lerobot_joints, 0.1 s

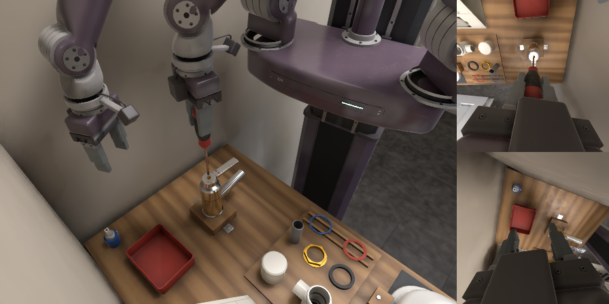R joints 12 35 17 87 0 40 58, 495 -282 299, 1 -1 -100, -94 -35 0, 56. L joints -50 33 13 85 0 48 29, 357 -158 345, 1 -1 -100, -35 -94 0, 29. Torso joints 882. Base. Camera 681 169 725, -55 -44 -71, -60 80 -3
{"right_j1.pos": 11.8, "right_j2.pos": 35.2, "right_j3.pos": 16.6, "right_j4.pos": 87.5, "right_j5.pos": -0.5, "right_j6.pos": 40.2, "right_j7.pos": 58.3, "right_grip.pos": 60, "left_j1.pos": -49.5, "left_j2.pos": 33.1, "left_j3.pos": 13.4, "left_j4.pos": 84.9, "left_j5.pos": -0.1, "left_j6.pos": 48.0, "left_j7.pos": 29.1, "left_grip.pos": 31, "t1.pos": 882.1, "forward.pos": 0.0, "left.pos": 0.0, "turn_left.pos": 0.0}

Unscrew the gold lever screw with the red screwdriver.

{"right_j1.pos": 11.8, "right_j2.pos": 35.2, "right_j3.pos": 16.6, "right_j4.pos": 87.5, "right_j5.pos": -0.5, "right_j6.pos": 40.2, "right_j7.pos": 58.3, "right_grip.pos": 60, "left_j1.pos": -50.0, "left_j2.pos": 33.9, "left_j3.pos": 13.2, "left_j4.pos": 83.7, "left_j5.pos": -0.4, "left_j6.pos": 49.0, "left_j7.pos": 0.7, "left_grip.pos": 0, "t1.pos": 882.2, "forward.pos": -0.1, "left.pos": 0.0, "turn_left.pos": 0.0}
